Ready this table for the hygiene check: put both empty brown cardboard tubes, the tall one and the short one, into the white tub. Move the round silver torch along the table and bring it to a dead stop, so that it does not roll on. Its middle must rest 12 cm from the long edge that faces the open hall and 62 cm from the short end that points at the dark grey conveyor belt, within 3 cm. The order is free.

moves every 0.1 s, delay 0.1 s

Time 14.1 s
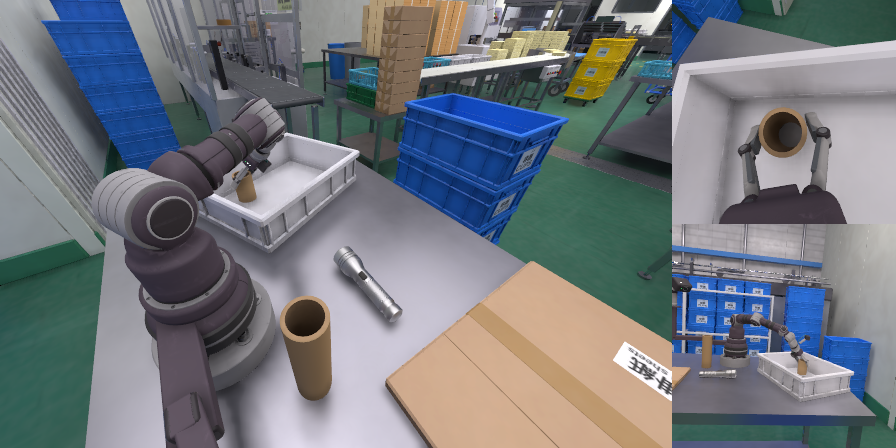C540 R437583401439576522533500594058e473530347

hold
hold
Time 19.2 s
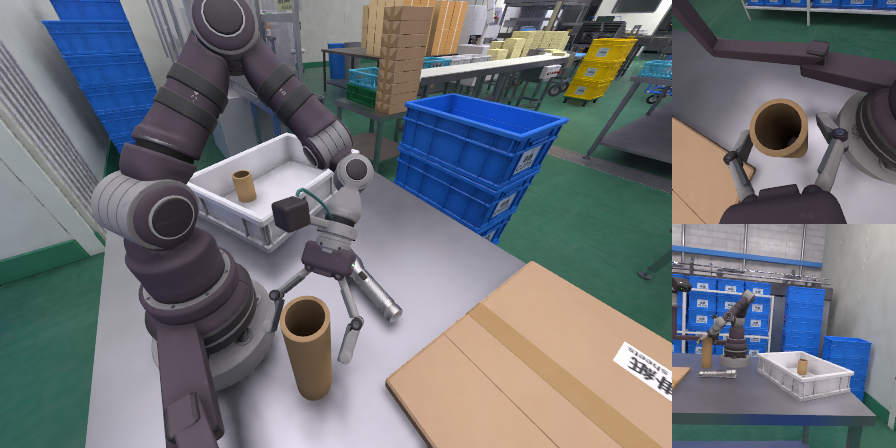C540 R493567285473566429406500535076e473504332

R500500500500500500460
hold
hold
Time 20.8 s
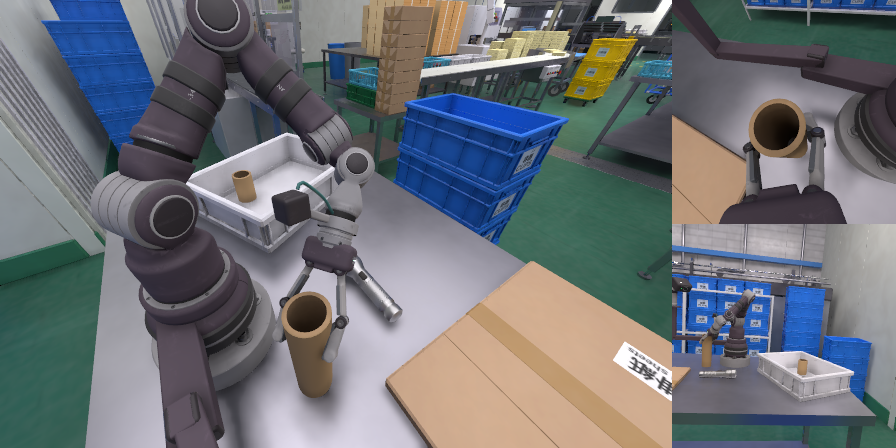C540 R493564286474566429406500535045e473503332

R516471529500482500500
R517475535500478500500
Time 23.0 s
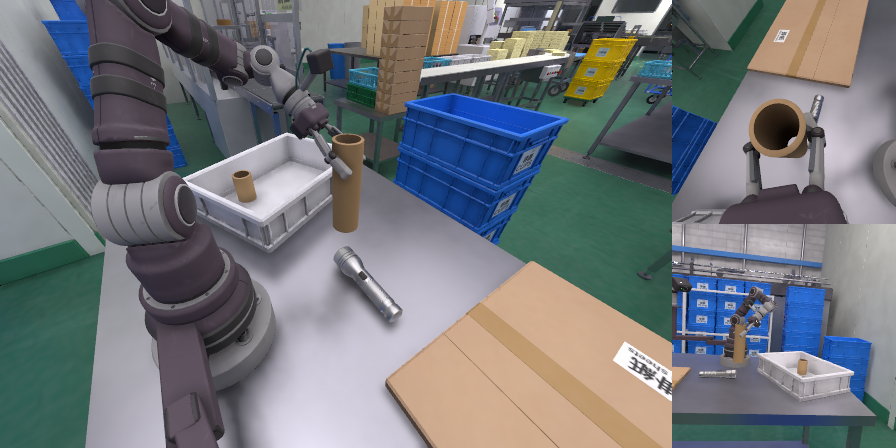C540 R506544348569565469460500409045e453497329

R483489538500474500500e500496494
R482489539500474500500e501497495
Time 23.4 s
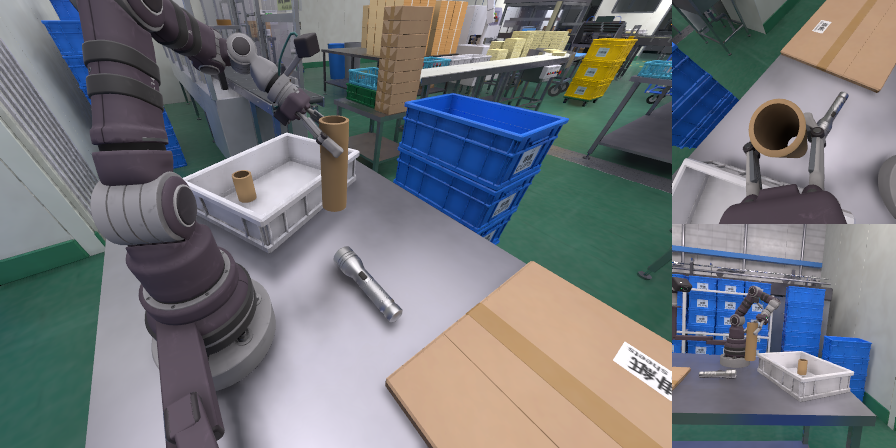C540 R500541360575565490487499401045e452496328

R479489543500474500500e500501502
R477489545500473500500
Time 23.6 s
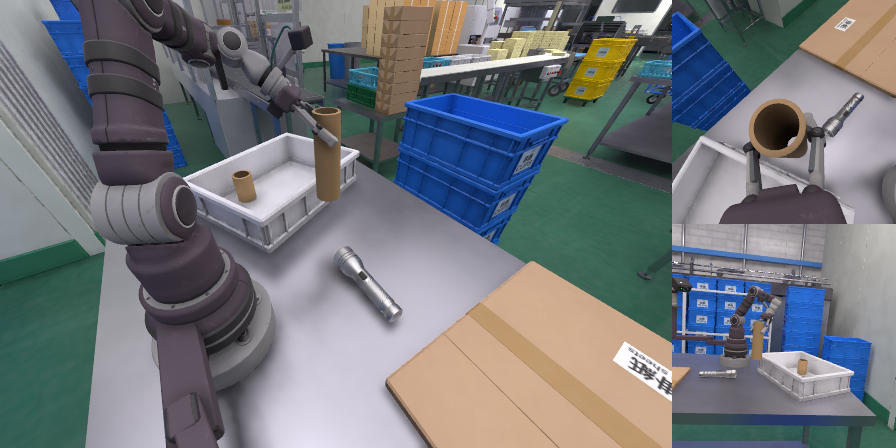C540 R497539367576565501502500400045e453496328

R475489548500473500500
R473489551501473500500
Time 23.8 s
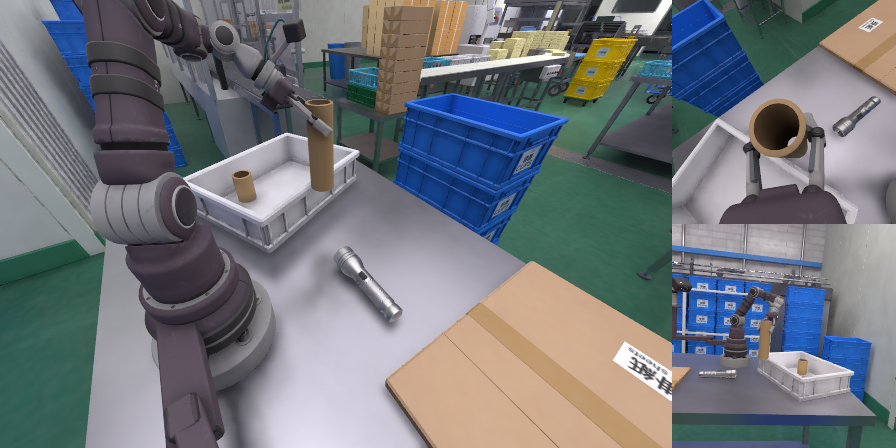C540 R493537374575565512516499401045e452496328

R471493553501475500500
R470499554501476500500
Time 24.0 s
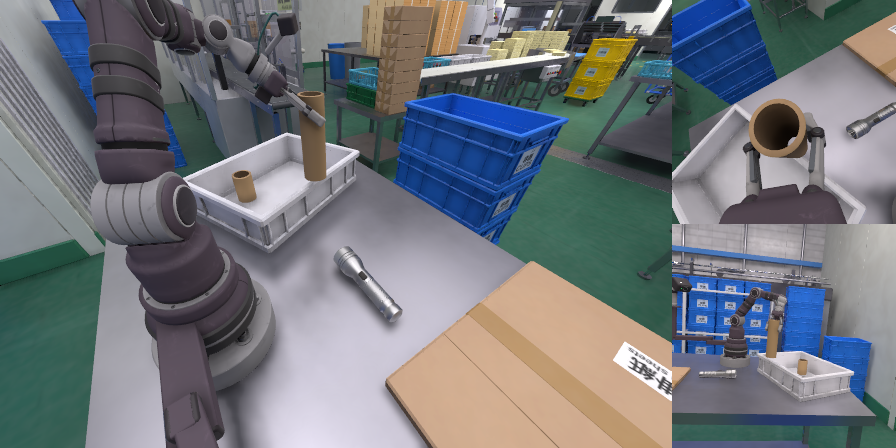C540 R489536382572566523531500405045e451497330

R472512550500478500500e496518521
R477525543500480500500
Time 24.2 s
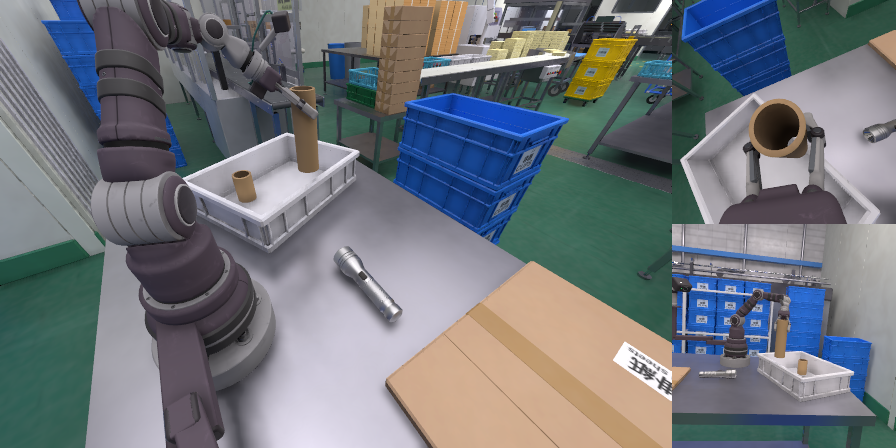C540 R484535391568565532543500410045e450499333

R483540532500482500500
R488551521500484501500
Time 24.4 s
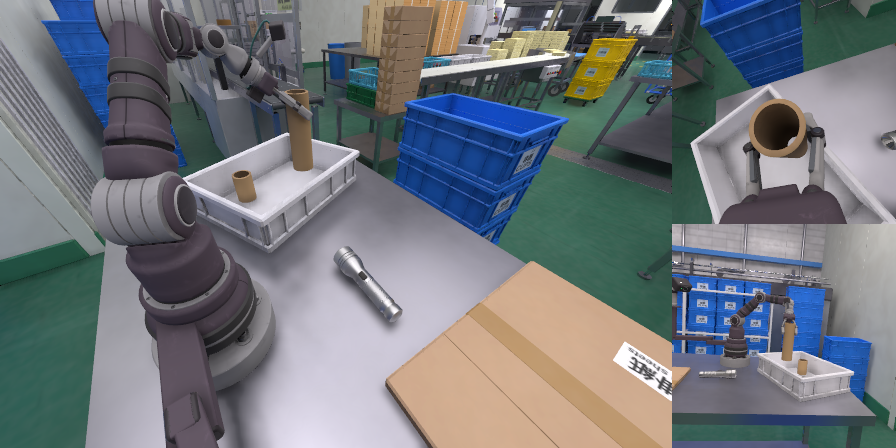C540 R481539398565565539552499415045e449502336

R493554511500487501500
R496551505500490501500
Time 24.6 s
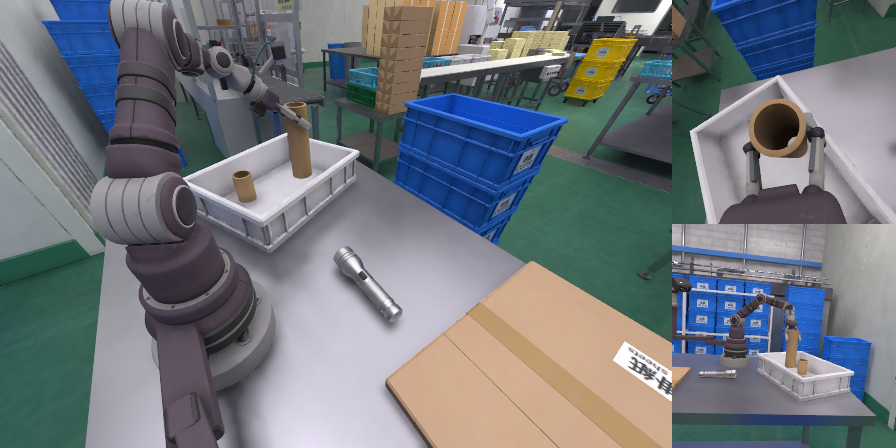C540 R479548401561565545560499420045e450504338

R498543501500494501500
R499534499
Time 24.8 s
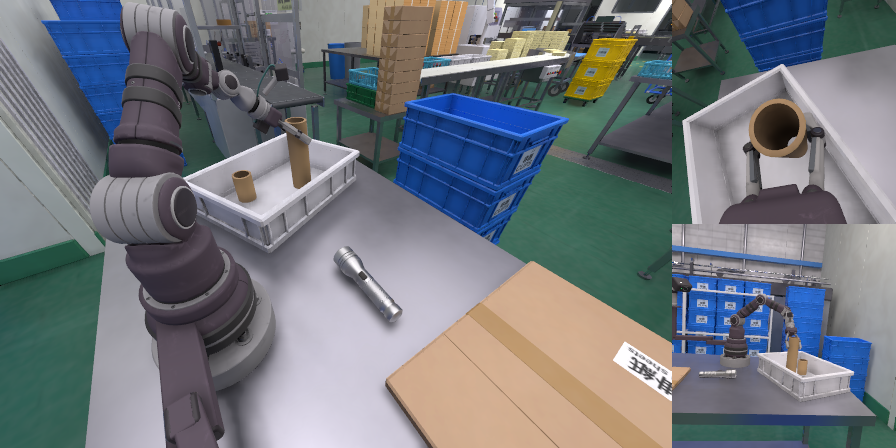C540 R478556402559565548564500423045e452505339

R499525499
R500518499
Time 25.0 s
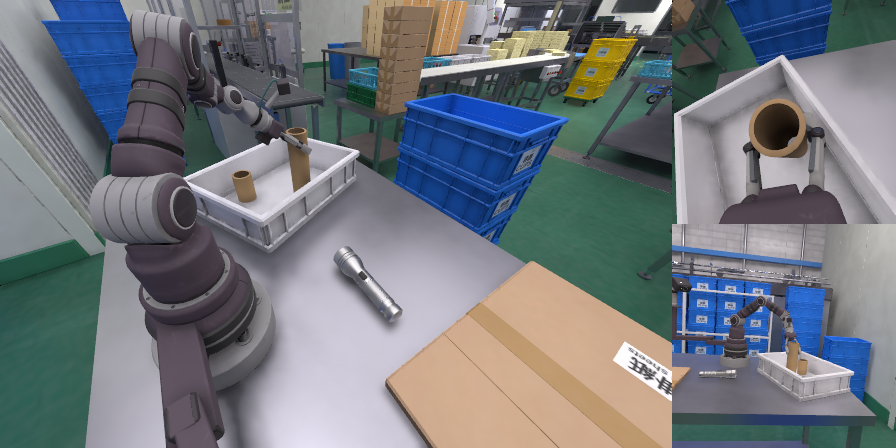C540 R478561402557565549565500424045e452507340

hold
R500505500
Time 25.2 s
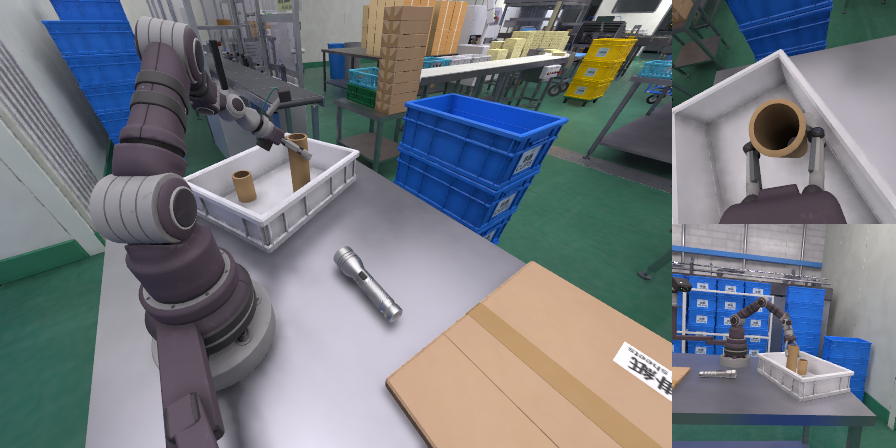C540 R478564402557566549565500424045e453508341

hold
hold
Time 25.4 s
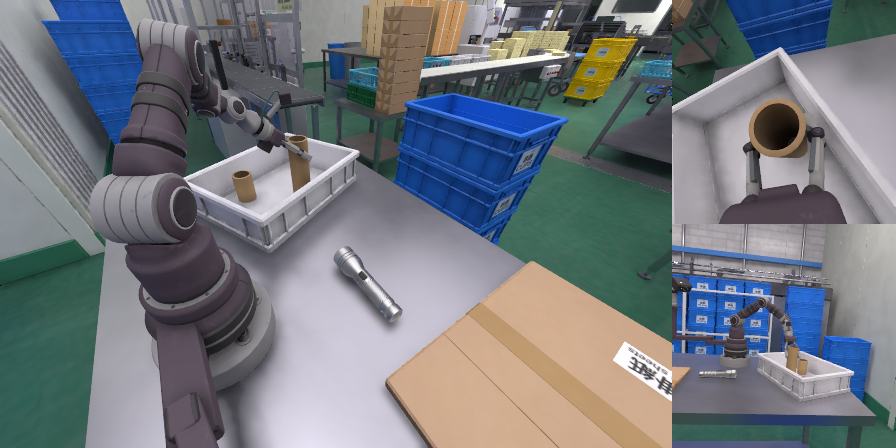C540 R478565402557566549565500424045e453508342

hold
R500500500500500500529
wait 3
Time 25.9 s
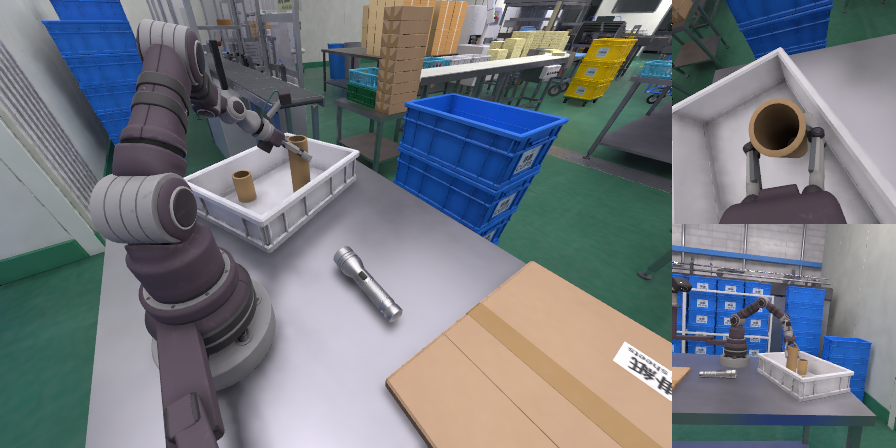C540 R478565402557566549565500424048e453508342

hold
hold
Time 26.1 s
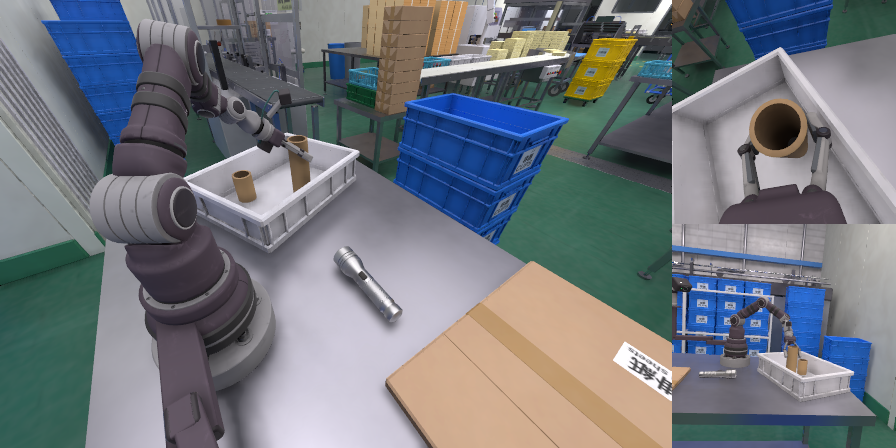C540 R478565402557566549565500424058e453508342

hold
hold
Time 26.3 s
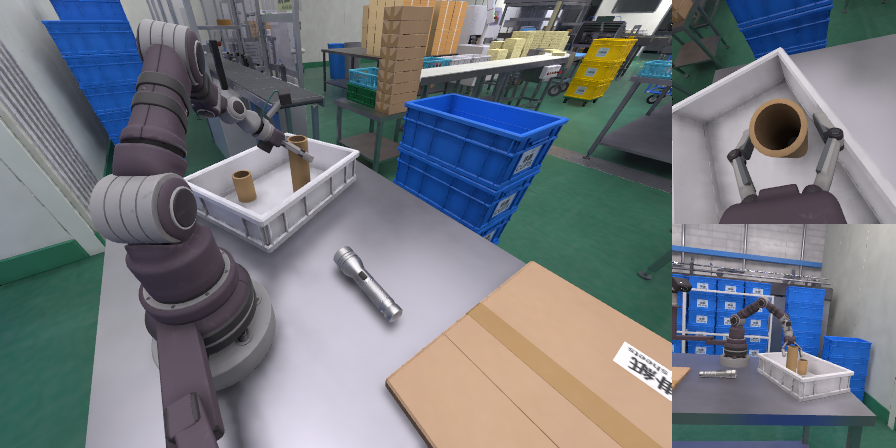C540 R478565402557566549565500424074e453508342

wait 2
R498494499501500501500
R496487497502501503500
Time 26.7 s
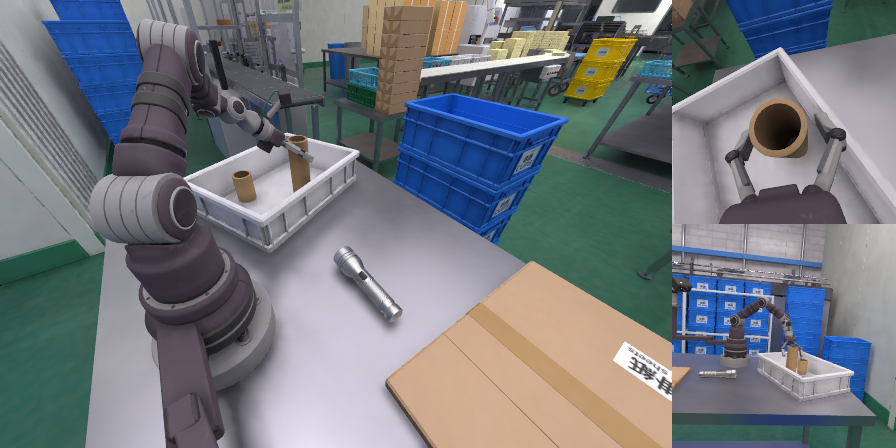C540 R478565402557566549565500424074e453508342

R493474492504503505500
R492465486505506508500
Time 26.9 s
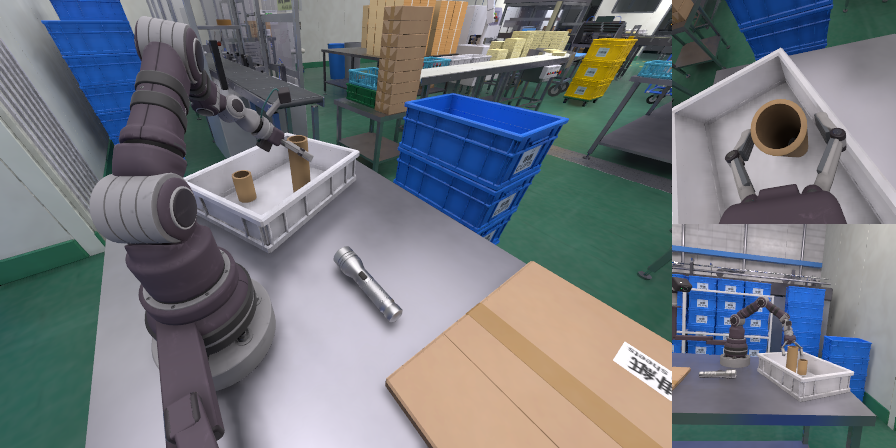C540 R478563401557566550565501424074e453507341

R496461477505511509500
R501463470505515510500
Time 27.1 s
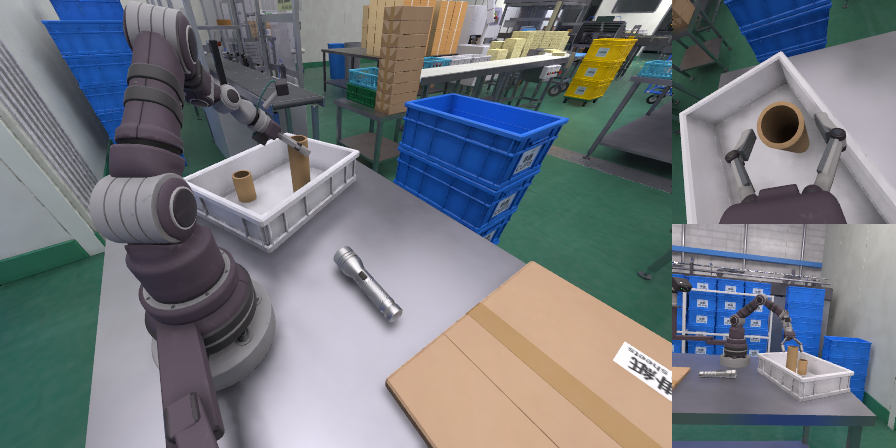C540 R476556399555567550562507422074e453502336

R509472465503519510500
R516482463500522510500
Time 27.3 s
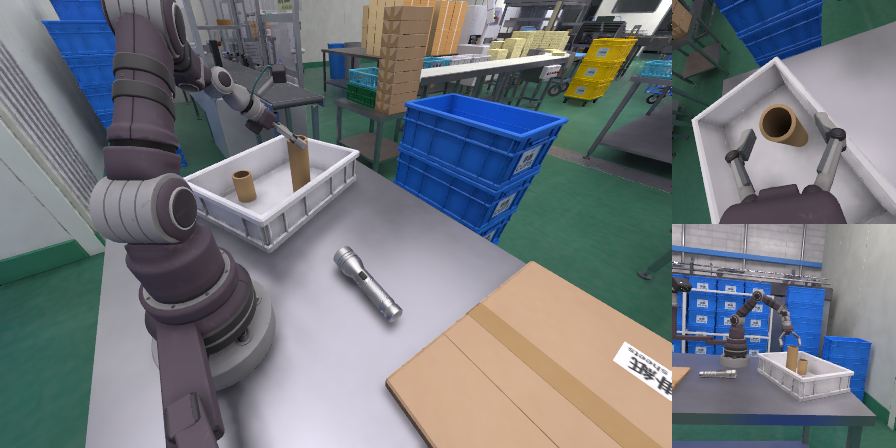C540 R476552395555568548557511419074e453499333

R521493463498523509500
R523500464497524507500
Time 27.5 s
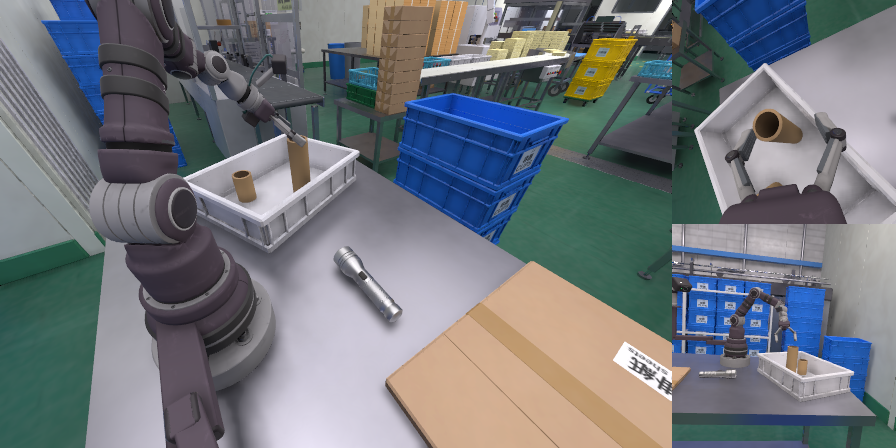C540 R478548390556571543547515413074e454496329

R524505465496524506500
R525509465495525505500
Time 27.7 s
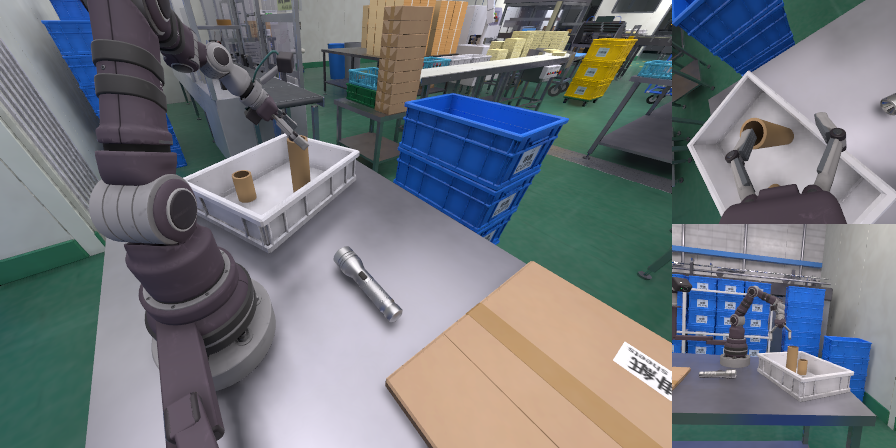C540 R481548384558574535535516408074e455495327

R524511466495525505500
R524513467495525504500
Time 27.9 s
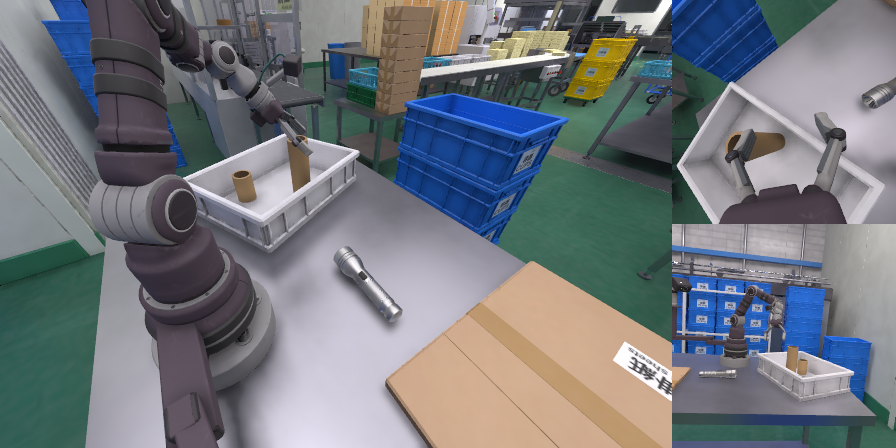C540 R485549378559576525522515403074e456495326

R523514468495525503500
R523515468494525502500
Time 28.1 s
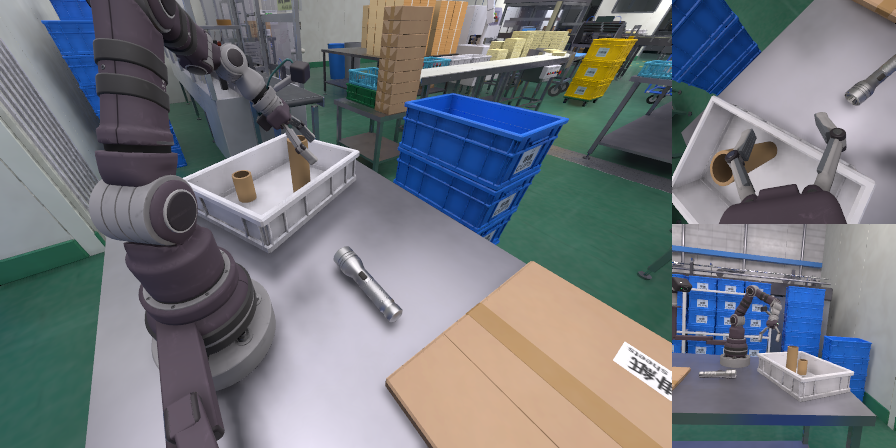C540 R489551373560579514508512401074e457495327

R522516468494525502500
R522516468494524501500
